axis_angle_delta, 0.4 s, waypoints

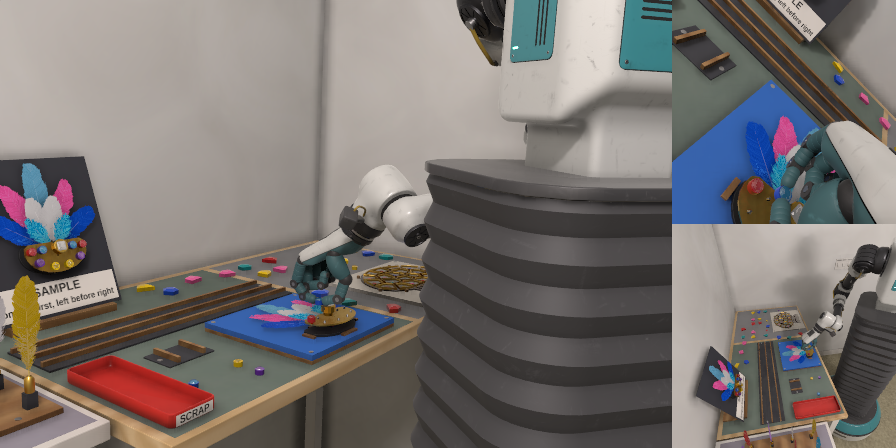R 210 -346 59, 0 0 -100, 74 -67 0, 3, tips 18 33 107, 18 58 108, 6 44 68, -10 41 60, -22 40 54. Base. Camera 499 686 391, -29 -94 -18, -96 28 4

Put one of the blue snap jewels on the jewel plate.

position: 0.3 0.1 0.0; gripper: 0.1; thumb: 0.0 0.3 -0.1; index: 0.0 -0.2 -0.1; middle: 0.0 0.0 0.0; ring: 0.0 0.0 0.0; little: 0.0 0.1 0.0
base: 0.0 0.0 0.0
